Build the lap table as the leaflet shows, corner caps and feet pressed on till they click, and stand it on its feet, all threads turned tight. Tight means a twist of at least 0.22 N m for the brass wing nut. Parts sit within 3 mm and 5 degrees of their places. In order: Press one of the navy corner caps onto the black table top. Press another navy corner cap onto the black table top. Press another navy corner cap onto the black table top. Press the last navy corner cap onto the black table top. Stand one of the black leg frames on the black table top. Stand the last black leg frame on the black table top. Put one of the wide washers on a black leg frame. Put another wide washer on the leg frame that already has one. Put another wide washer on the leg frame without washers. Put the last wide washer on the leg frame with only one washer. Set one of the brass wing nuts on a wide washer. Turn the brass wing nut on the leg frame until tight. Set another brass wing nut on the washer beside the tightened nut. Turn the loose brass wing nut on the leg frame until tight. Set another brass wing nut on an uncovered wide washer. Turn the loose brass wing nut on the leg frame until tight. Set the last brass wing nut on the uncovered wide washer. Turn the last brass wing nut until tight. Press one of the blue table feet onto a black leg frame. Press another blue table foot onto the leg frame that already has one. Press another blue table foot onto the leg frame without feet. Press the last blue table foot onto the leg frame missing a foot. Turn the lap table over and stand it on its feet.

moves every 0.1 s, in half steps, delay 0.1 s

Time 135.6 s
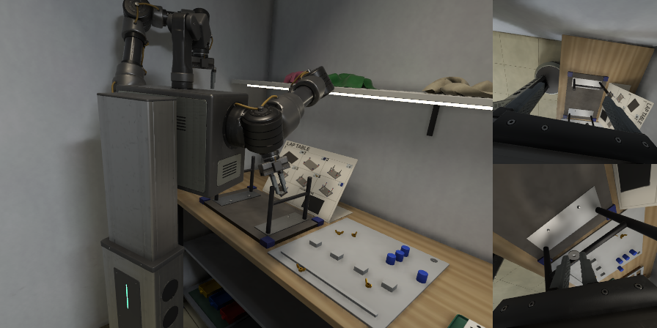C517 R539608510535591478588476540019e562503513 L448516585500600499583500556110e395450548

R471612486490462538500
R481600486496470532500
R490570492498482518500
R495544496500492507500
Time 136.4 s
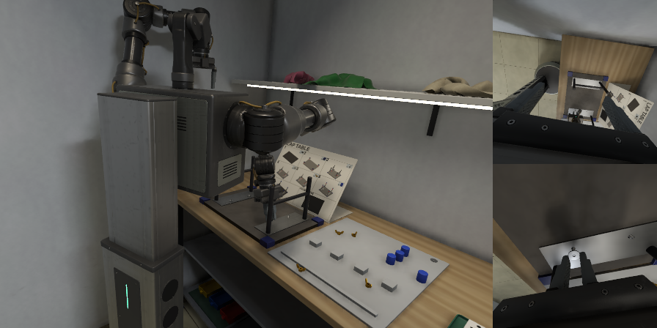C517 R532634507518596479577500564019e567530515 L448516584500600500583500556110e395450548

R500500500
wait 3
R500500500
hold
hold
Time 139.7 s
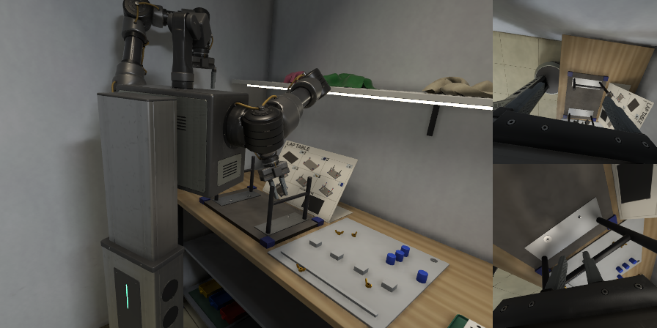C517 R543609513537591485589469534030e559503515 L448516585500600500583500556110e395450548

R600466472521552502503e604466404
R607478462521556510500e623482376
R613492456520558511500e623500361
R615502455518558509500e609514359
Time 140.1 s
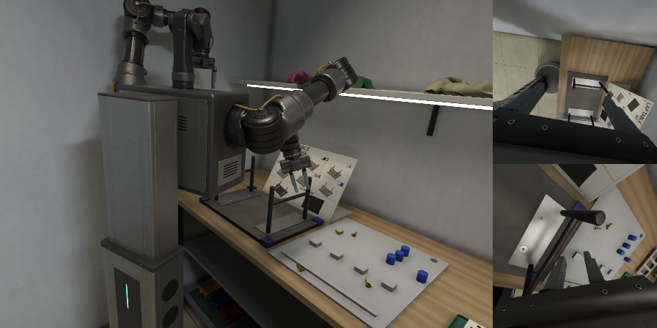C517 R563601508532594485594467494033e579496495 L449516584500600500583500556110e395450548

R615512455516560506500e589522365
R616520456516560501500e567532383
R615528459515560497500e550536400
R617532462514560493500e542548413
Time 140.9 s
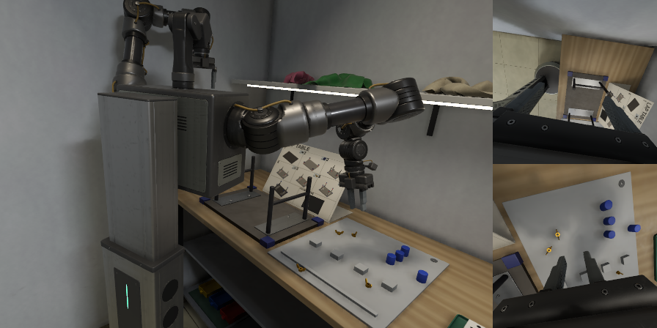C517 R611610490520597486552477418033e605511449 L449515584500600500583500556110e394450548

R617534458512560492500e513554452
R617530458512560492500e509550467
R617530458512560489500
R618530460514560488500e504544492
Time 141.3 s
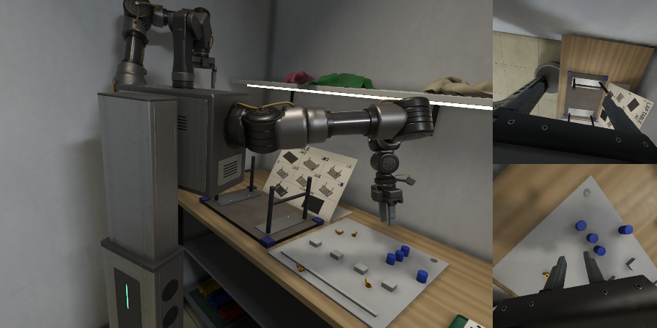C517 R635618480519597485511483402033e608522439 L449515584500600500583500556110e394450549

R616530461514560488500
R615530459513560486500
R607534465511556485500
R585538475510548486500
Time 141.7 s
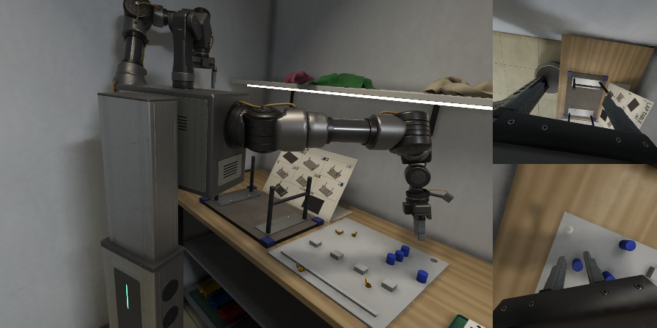C517 R660624470520597485467493406033e609531440 L449515584500600500583500556110e394450548

R554538487506534491500
R523536498503518493500
R506528505501508497500
R501516504
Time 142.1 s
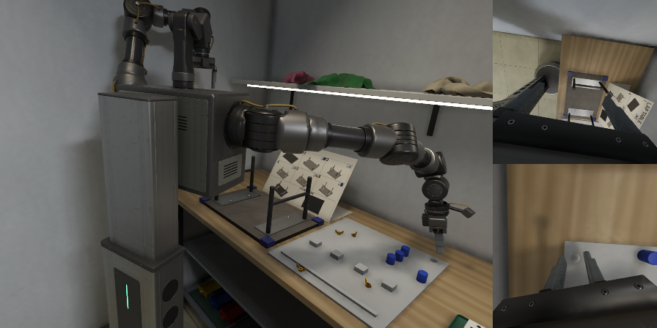C517 R672632465522596484443500418033e608540449 L449516584500600500583500556110e394450548

R499508503
hold
hold
hold
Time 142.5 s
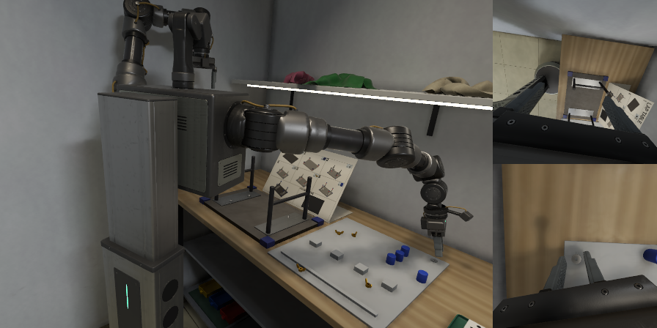C517 R673634465522596484442500419033e607542451 L449516584500600500583500556110e394450548

R499512503
R499526503
R499532503
R501528502502500499495
R500522500
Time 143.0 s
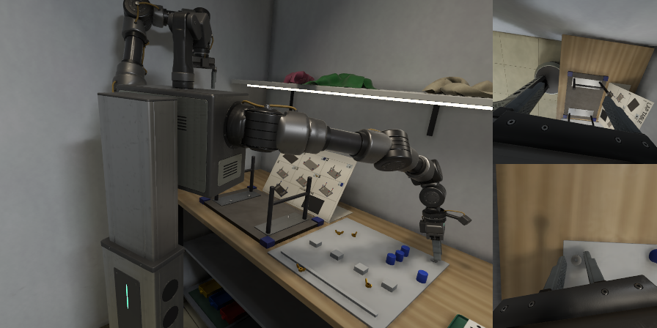C517 R673638466522596484442500419033e606546453 L449516584500600500583500556110e394450548

R499514498
hold
hold
hold
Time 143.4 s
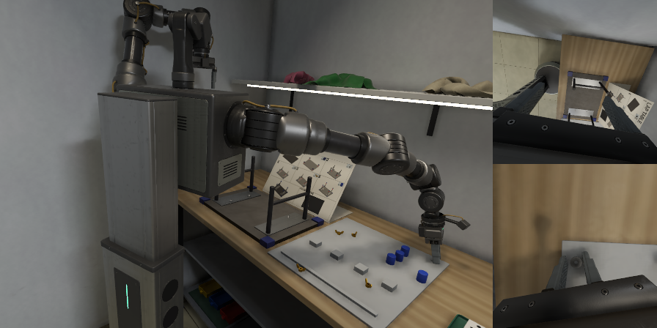C517 R673642466523596484442500419028e606548453 L449515584500600500583500556110e395450548

R500500500500500500472
hold
hold
hold
hold
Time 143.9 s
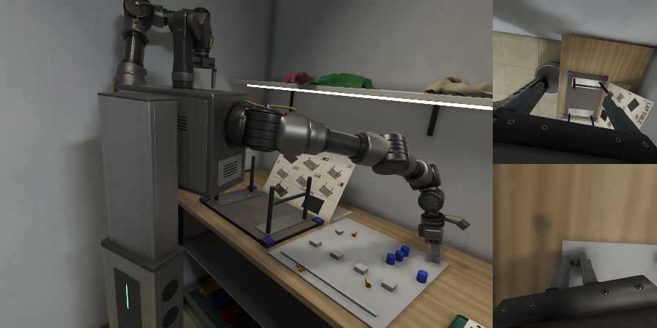C517 R673642466523596484442500419020e606548453 L449516584500600500583500556110e395450548

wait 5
R502502499
hold
hold
hold
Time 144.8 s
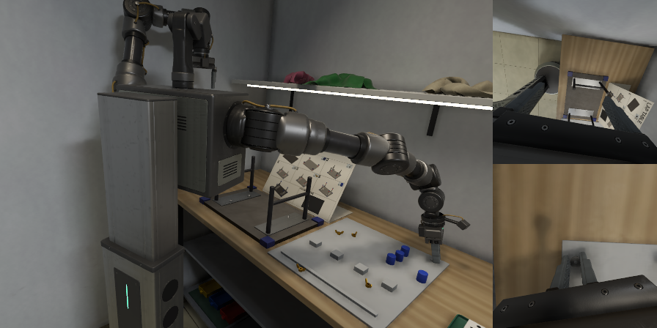C517 R673642466523596484442500419019e606548454 L448516584500600500583500556110e394450548

R500484500
R492466503
R464452515502502496500
R435446528505502494500e516450414
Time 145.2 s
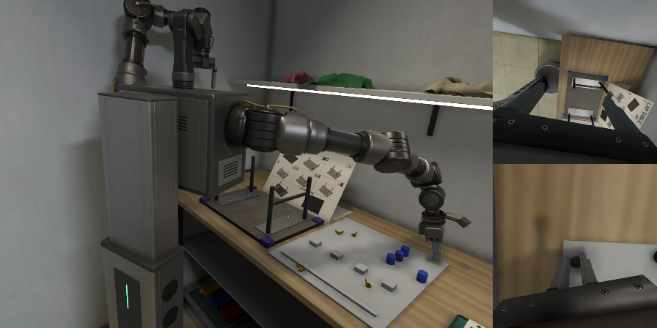C517 R672638466523596484442500419019e607545451 L449516584500600500583501556110e395450548

R409442541508502490500e509456411
R397446547509502489500e505462433
R388450553509502489500e501468460
R386454553508504490500e501480487
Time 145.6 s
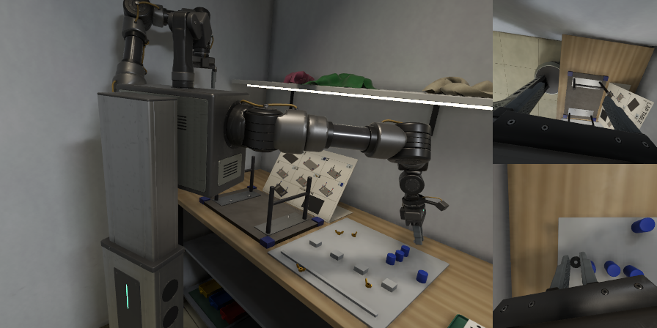C517 R656627474530595489441509420019e609535435 L449515584500600500583500556110e394450549

R385452555508504490500e500468517
R387452551505504489500e498450543
R387448547503504491500e495438569
R387448544500506490500e486422595
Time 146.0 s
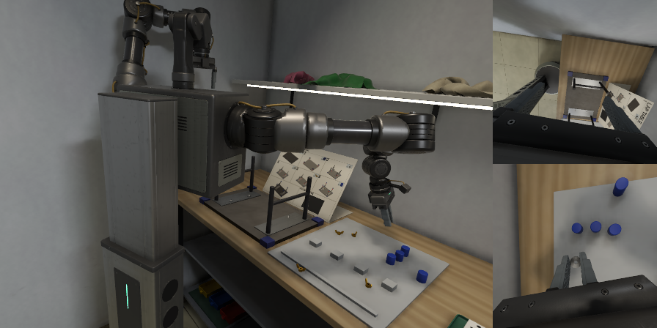C517 R632617485538592493441519422019e608528436 L449515584500600500583501556110e395450548

R385446541498506490500e471406620
R385446538498506490500e451400636
R385448538496508488500e426396653
R385454538494510487500e404410664
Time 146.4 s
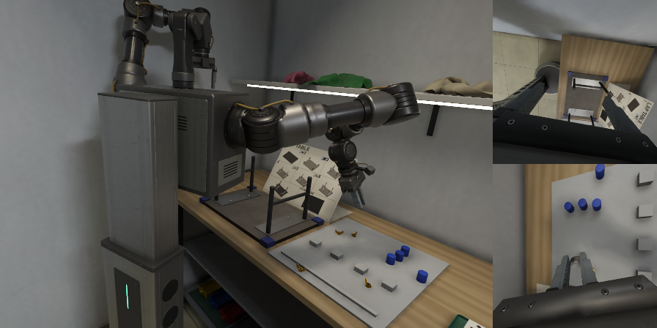C517 R609606495545589493440524424019e603510458 L449516584500600500583501556110e395450548

R383462542493510486500e377426670
R382474548491512484500e359450666
R384488554487516482500e338472659
R386504557486518483500e336500638
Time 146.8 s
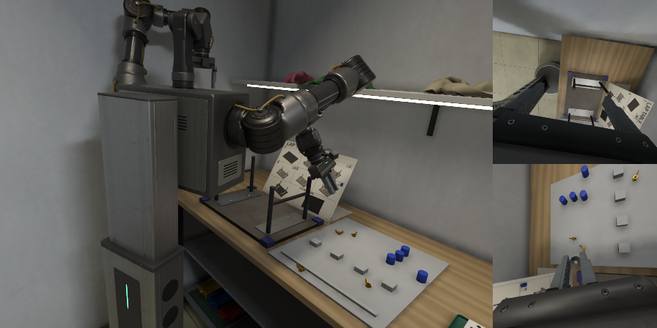C517 R585598504554583486438528427019e580494493 L449515584500600500583500556110e394450549

R388520560488518486500e338516615
R400534560492516491500e367536585
R417550553494512502500
R438562543497510514500
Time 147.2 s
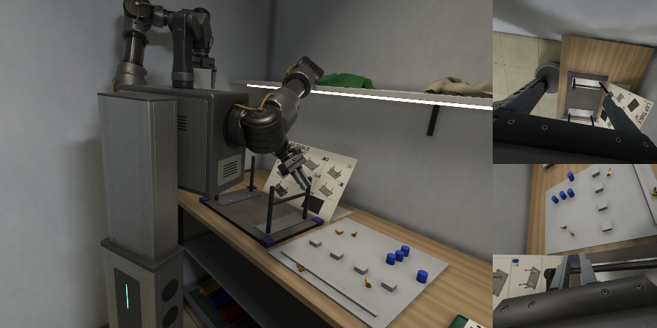C517 R563601516559576472432528433019e548497518 L448516585500600500583500556110e395450549

R461580535504506531500
R480596524510502546500e590562482
R496604512514500556500e644580451
R506600505516498555500e656594431
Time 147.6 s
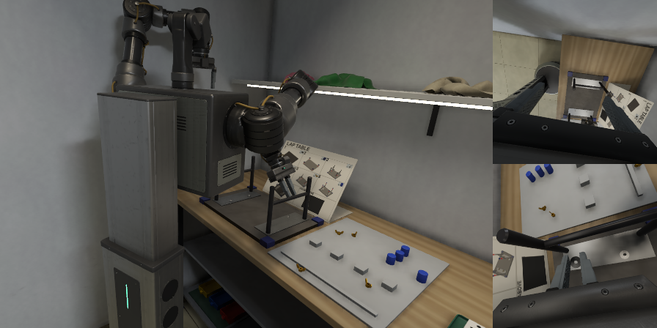C517 R553617524542586470424515436019e552509521 L448516585500600500583500556110e395450548

R510576500513498537500e607576443
R506548498e553558468
R500522500e523538487
R498508501e514522493
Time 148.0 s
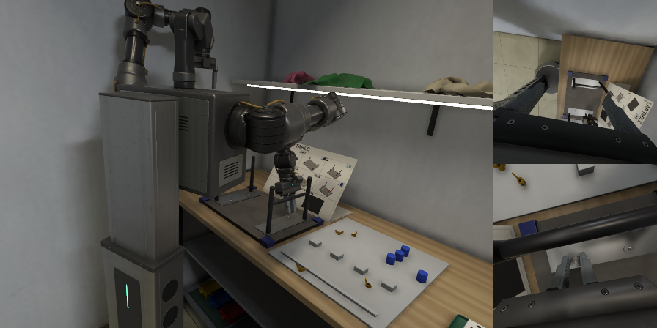C517 R554633525518596478423500436019e574525510 L450515584499600500583501556110e395451548

R500502500500500500500e505510497
Re502504499
R502502499
hold
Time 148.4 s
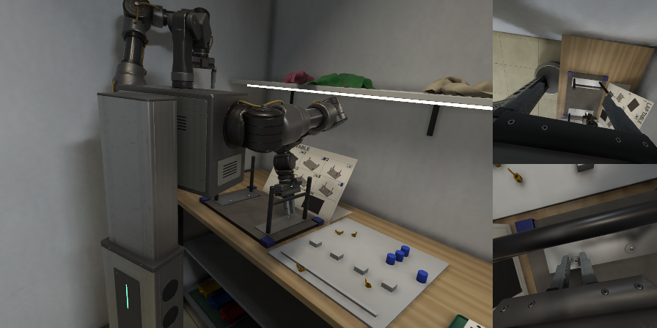C517 R554635525518596478423500436019e575528509 L448516584500600500583500556110e394450549

hold
hold
hold
hold
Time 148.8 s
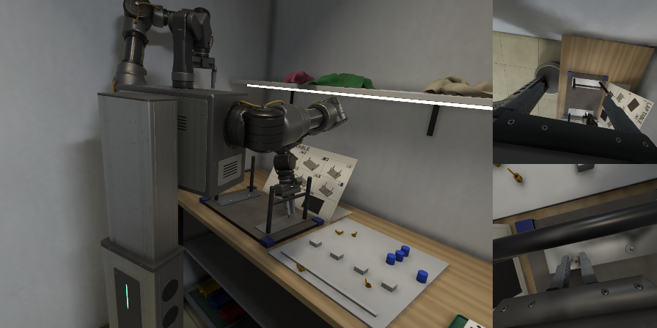C517 R554635525518596478423500436019e575528509 L448516584500600500583500556110e395450549

hold
R499504498
R499508498
R499510498
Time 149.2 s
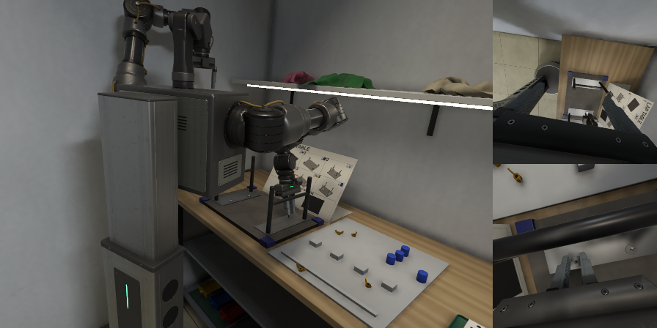C517 R554635525518596478423500436019e575528509 L449515584500600500583500556110e394450549

R499508498
R500508500
R500508500
R500510500
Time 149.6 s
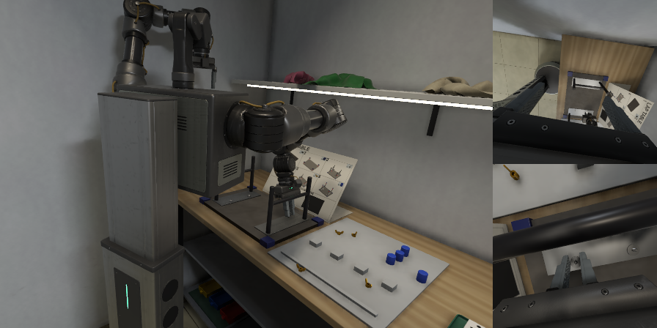C517 R554637525518596478423500436019e575530509 L449516584500600500583500556110e394450549

R500508500
hold
hold
hold
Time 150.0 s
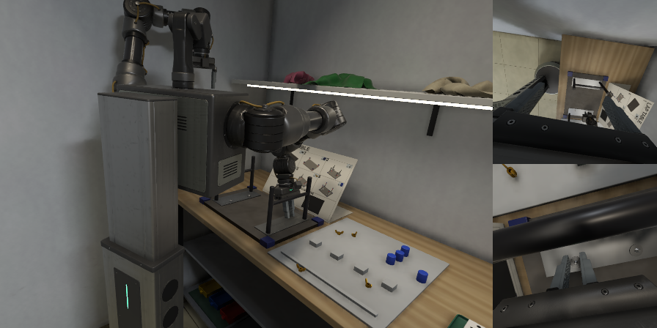C517 R554638525518596478423500436019e575531510 L449516584500600500583500556110e394450549

R500500500500500500511
hold
R502500499
hold
R500492500
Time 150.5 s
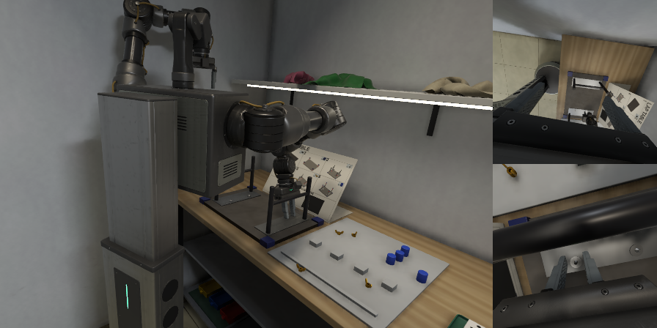C517 R554638525518596478423500436030e575531510 L449516584500600500583500556110e394450549

R500476500
R494468502
R485474506498502497500
R465490512494502495500
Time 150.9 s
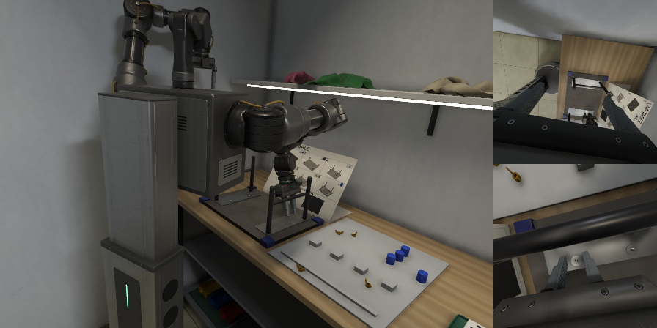C517 R554634525518596478423500436030e575528509 L449516584500600500583500556110e394450549

R443506523493502493500e434510548
R427506531495500496500e425510550
R421490533501498502500
R413476536506498505500
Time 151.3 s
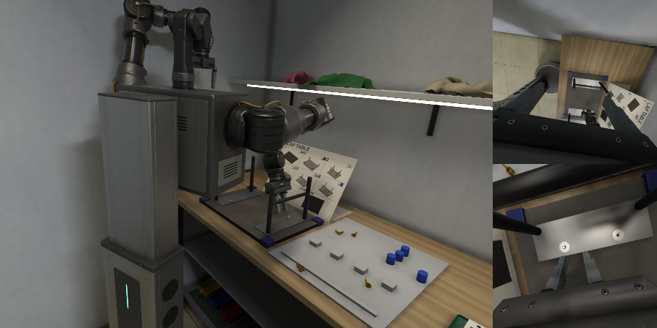C517 R543634529521594474422500437030e564529518 L449516584500600500583501556110e395450548

R404476537506500505500e438486531
R413482536e425478532
R432488528502500503500e438478523
R461492517
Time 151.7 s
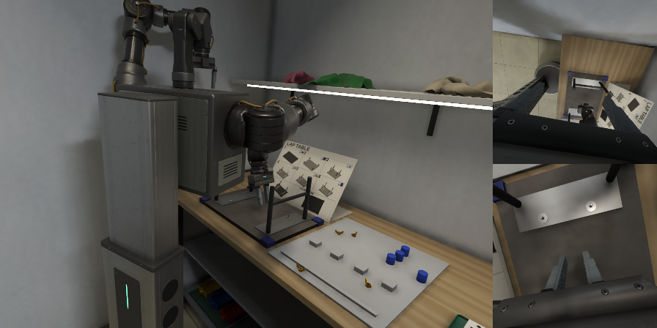C517 R524630537518596478423500437030e550526524 L449515584500600500583500556110e395450549

R485496506
hold
hold
hold
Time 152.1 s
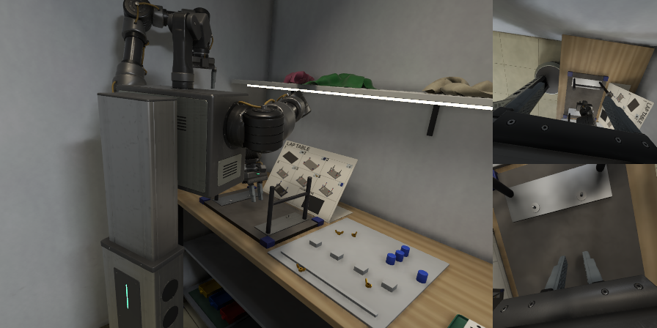C517 R519629540518596478423500437030e546525526 L449516584500600500583500556110e395450548

R498496501 L498496501
R498486501e498486501 L498486501e499484498
R500472500e498470501 L500472500e498468501
R502458499e498458501 L501456497e498456501
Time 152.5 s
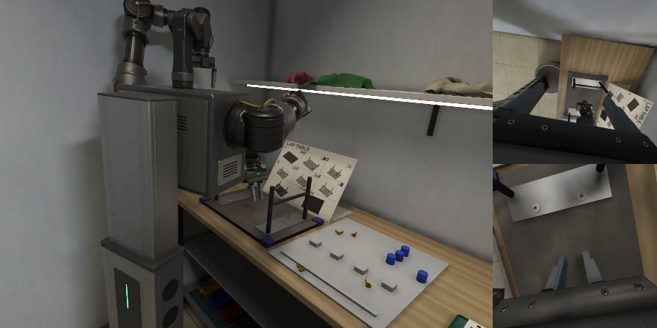C517 R519627540517596478423500437030e546524526 L448514585500600500583500556110e395449548

R501448497e502450499 L501446497e504452495
R499444498e502448499 L499444498e507452493
R500450500e500452500 L500452500e504456495
R500458500e500460500 L500460500e500460500
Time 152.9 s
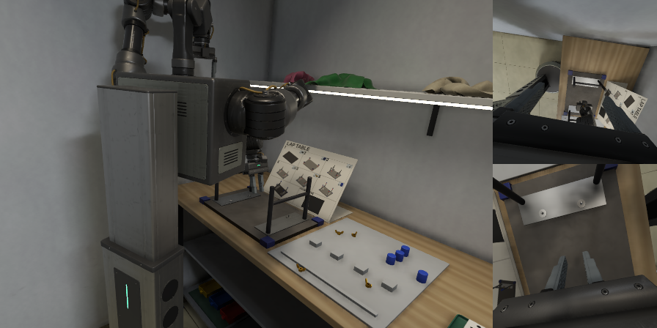C517 R519617540517596478423500437030e546513526 L449504584500600500583500556110e395439547

R500460500e500460500 L500460500e500458500
R500460500e500460500 L500460500e500458500
R500460500e498458501 L502460499e501458502
R500456500e498458501 L502456499e501458502
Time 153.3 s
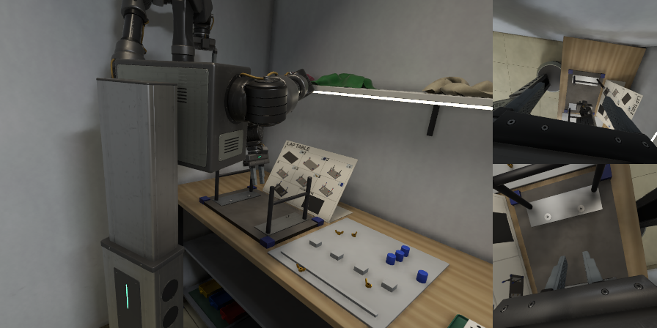C517 R519608540517596478423500437030e547505526 L448495585500600500583500556110e395431547

R500460500e500460500 L499460498e499460503
R500468500e498466501 L500468500e493462507
R500484500 L500484500e492476510
hold
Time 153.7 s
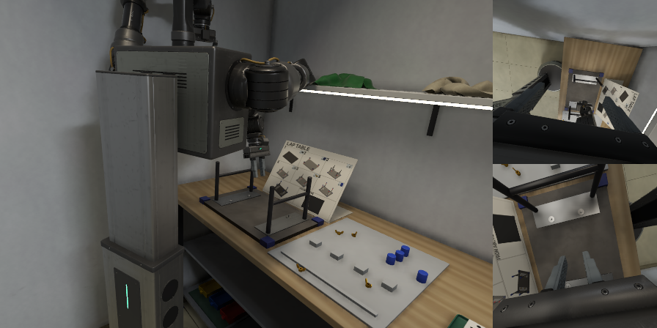C517 R519600540517596478423500437030e546496526 L449487584500600500583500556110e395422548

hold
hold
R502498499
hold
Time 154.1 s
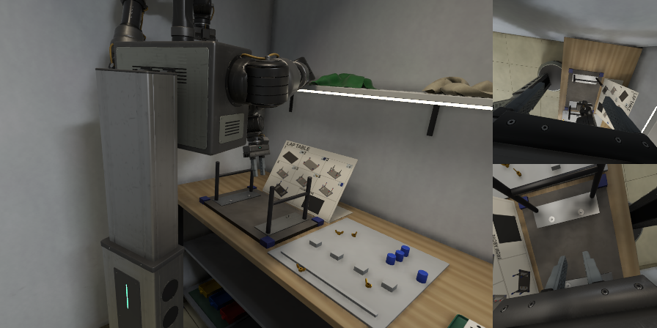C517 R519600540517596478423500437030e546496526 L449487585500600500583500556110e394421549

R501486497
R501468497
R516448484501500497500
R537434465501502494500
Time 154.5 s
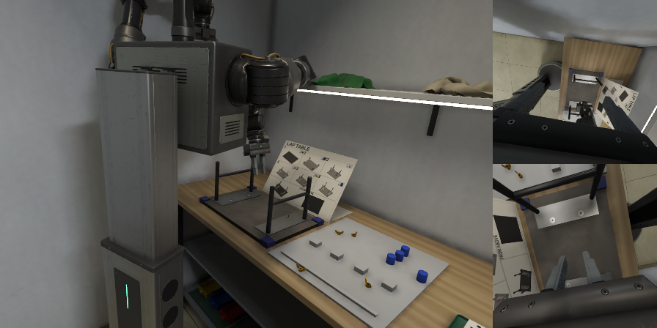C517 R519597539517596478423500437030e547494525 L449487584500600500583500556110e394421548

R559430442503504493500e559432462
R577434425503506493500e562416449
R587440415504506495500e575420436
R589446411502508499500e586438424
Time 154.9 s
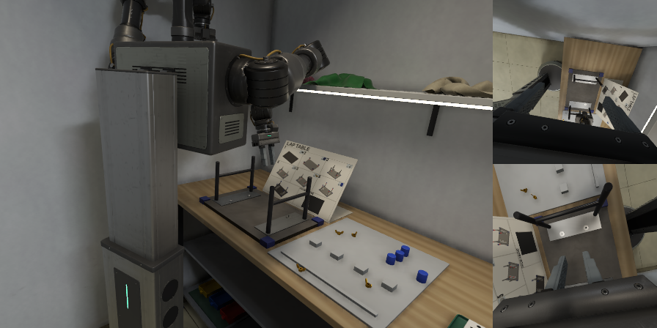C517 R530583529521596480421505438030e557480518 L448487585500600500583500556110e394421549

R589456411501510502500e600456409
R590466408500514507500e606468393
R588484405500516510500e610496382
R586504399496518512500e610522375
